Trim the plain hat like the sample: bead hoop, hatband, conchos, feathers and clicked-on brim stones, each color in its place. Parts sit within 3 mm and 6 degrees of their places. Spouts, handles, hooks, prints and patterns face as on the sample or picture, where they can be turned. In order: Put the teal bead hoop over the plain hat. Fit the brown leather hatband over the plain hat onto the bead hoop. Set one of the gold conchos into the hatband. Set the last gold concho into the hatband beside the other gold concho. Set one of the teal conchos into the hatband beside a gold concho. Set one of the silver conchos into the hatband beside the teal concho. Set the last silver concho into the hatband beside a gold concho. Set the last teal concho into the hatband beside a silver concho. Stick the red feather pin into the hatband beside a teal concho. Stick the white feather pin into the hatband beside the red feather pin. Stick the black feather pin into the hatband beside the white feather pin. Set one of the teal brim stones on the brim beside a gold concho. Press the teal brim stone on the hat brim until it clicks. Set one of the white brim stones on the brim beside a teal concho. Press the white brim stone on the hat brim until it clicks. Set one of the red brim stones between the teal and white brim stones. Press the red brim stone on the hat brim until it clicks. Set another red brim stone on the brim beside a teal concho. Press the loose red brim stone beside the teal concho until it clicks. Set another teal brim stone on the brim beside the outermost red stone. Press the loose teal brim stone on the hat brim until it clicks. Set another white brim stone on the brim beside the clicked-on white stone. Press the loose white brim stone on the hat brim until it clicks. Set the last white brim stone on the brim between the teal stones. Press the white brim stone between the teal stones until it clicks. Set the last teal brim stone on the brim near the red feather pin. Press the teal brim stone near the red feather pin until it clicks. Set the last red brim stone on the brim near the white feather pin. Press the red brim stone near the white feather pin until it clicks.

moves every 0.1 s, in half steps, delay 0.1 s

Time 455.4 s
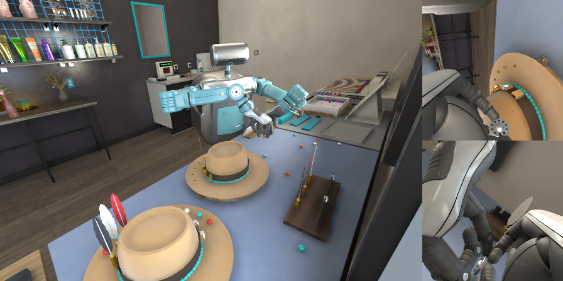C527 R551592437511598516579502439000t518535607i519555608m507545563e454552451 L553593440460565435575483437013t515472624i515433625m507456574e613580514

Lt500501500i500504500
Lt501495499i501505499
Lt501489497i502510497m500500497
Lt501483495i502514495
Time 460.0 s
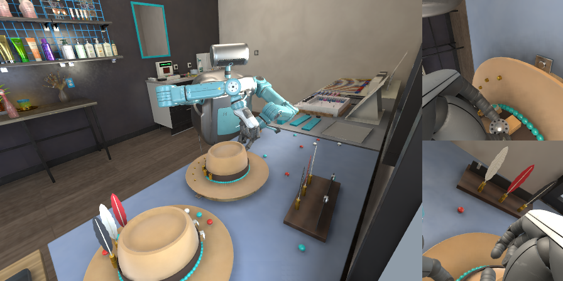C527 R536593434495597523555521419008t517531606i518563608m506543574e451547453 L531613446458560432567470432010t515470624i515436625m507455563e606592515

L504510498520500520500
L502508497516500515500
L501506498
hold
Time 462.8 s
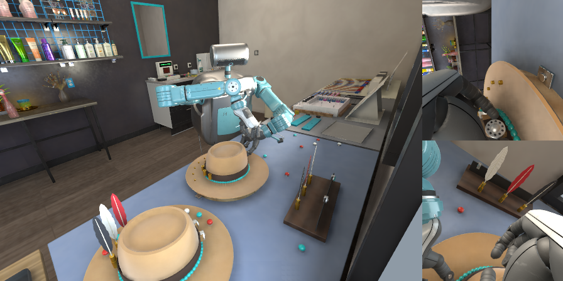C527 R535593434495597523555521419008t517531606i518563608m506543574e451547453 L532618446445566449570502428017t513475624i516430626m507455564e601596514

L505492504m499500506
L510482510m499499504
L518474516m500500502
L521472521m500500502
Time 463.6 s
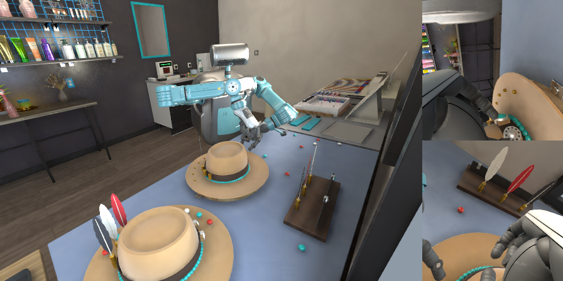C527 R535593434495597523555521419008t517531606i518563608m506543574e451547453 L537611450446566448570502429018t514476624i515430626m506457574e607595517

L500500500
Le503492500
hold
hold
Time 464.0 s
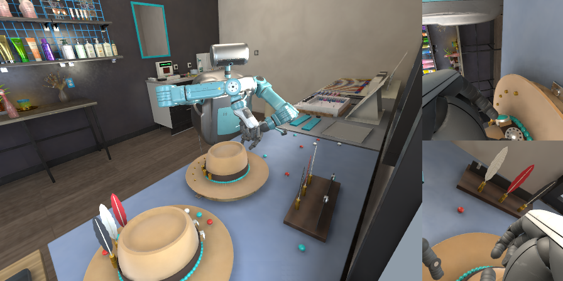C527 R535593434495597523555521419008t517531606i518563608m506543574e451547453 L537611451445566449570502428018t514476624i515430626m506457574e608595517

R489500494500506500500 L509496502502494497500t501502500i500499500
R476496489498514499500 L518490506505486494500
R461492483497524500500 L527484511509476492500
R447490474497532500500 L538478513513468490500
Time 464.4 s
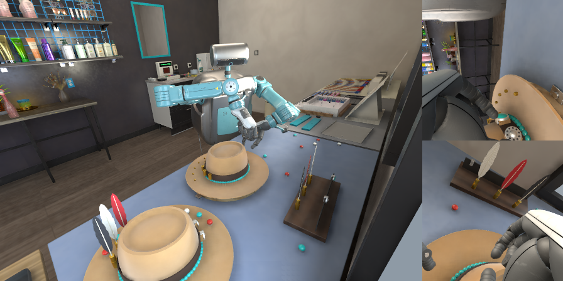C527 R532592433497597522549521415008t517531606i518563608m506543574e449547453 L540610452451569447575502434020t515477624i515429626m506457574e610594518

R430490467496542499500 L549472518518460489500
R416486461494548501500e447492520 L555468520521452489500
R409484458494552501500 L560468520524450488500
R407484457494556501500 L561468519527450491500
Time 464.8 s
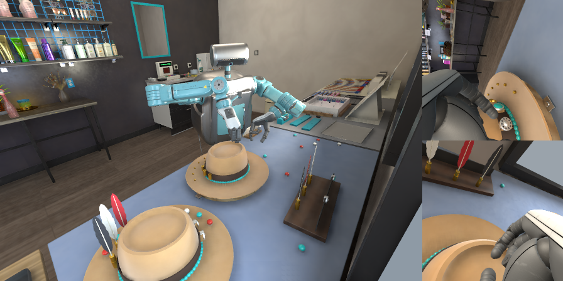C527 R517590425504598519520518404008t517531606i518563608m506543574e440546456 L551604455475580445592501460020t515478624i515429626m506457574e620590523

R406486456495558504500 L562466517528448493500
R406486456495556504500 L563466516526448495500
R408484455495556504500e472498517 L565468517527448498500e535460524
R406484456496556505500e478494516 L563468516528450503500e532460524
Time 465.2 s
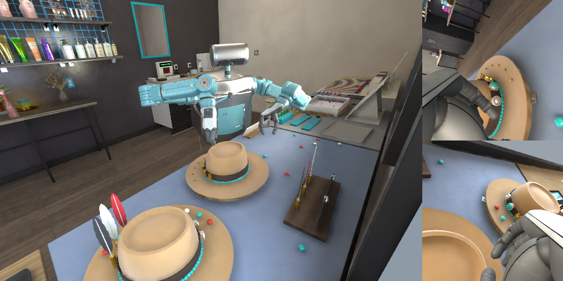C527 R497587416510599512479514403008t517531606i518563608m506543574e431547461 L566597459498590457600501497020t515478624i515429626m506457574e629582527

R407484457496556505500 L565468517526450505500
R408486455495556506500 L565468517528448506500
R408486455495556506500 L565468517527448508500
R408484455495556506500 L566468515524450511500
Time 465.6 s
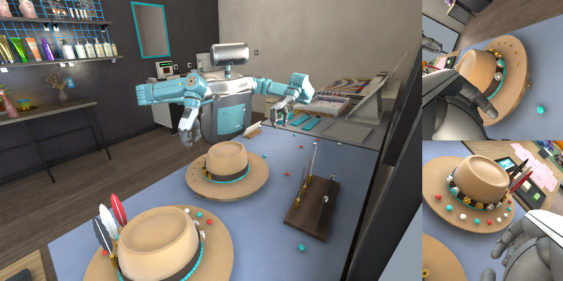C527 R477583406510599505441510420008t517531606i518563608m506543574e427547463 L580591463507597477594501535020t515478624i515429626m506457574e635575533

R408484455498556506500 L568468516523450513500
R408484455498556506500e514488495 L569470515523448515500
R408486455498556509500 L569468515521448519500
R408484455498556509500 L569468518518450519500
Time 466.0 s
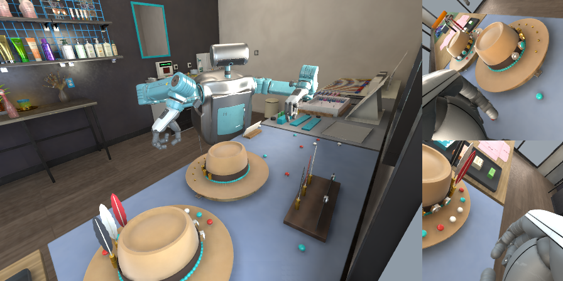C527 R457580397507600500413506451008t517531606i518563608m506543574e427546463 L595584467502600496574501568020t515478624i515429626m506457574e640570539

R413486456500554507500 L571470519515450519500
R419488458500550507500 L571470519514448521500
R431488465501542506500 L571470519513448522500e519486545
R445490470499534504500 L571470519512450524500e518484549
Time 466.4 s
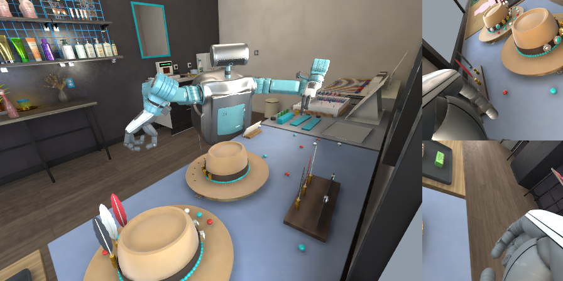C527 R438577388503600499401502488008t517531606i518563608m506543574e435544459 L609577472486599506543501590020t515478624i515429626m506457574e645568547

R461494478499524504500 L570470520508450526500
R475496483499516504500 L569472522505452526500
R489498492 L561476519503458522500
L551480516501464518500
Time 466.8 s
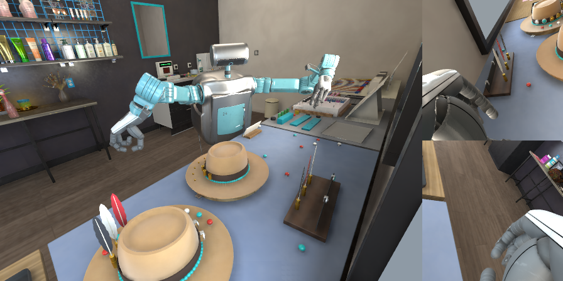C527 R430575384500600498400500505008t517531606i518563608m506543574e447543455 L623571476466594502508501600020t515478624i515429626m506457574e649565558

L534486511500474513500
L522492507500482507500
L512496504
L503498502500498500500
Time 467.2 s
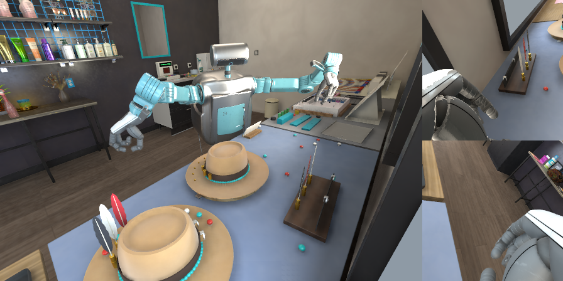C527 R430576384500600498400500505008t517531606i518563608m506543574e447543455 L630568478458591496490500600020t515478624i515429626m506457574e650565564

hold
hold
B500500501
B500499506
B500496514
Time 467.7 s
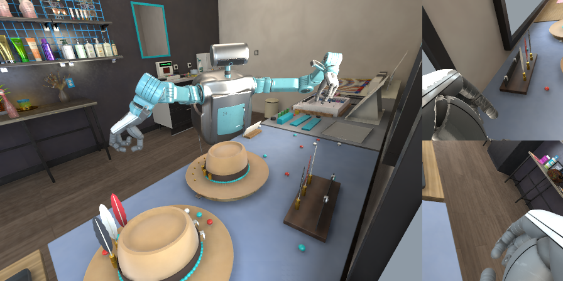C527 R430576384500600498400500505008t517531606i518563608m506543574e447543455 L630568478458591496490500600020t515478624i515429626m506457574e650565564

B500493525
B500491535
B500489544
B500486553
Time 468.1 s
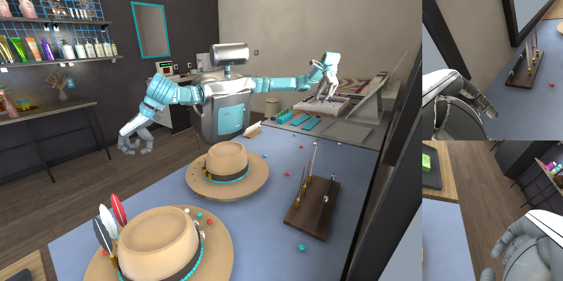C527 R442576377500600498400500497008t517531606i518563608m506543574e454543449 L634568486459591493483500599020t515478624i515429626m506457574e648565573

B500484560
R498500499 B500483566
B500482570
B500481574
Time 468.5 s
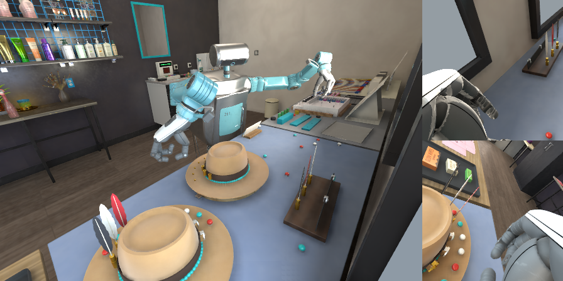C527 R473576365500600498402500479008t517531606i518563608m506543574e472543438 L643568507461591485465500594020t515478624i515429626m506457574e640565595

B501480577
B501480577
B500480576
B500481574
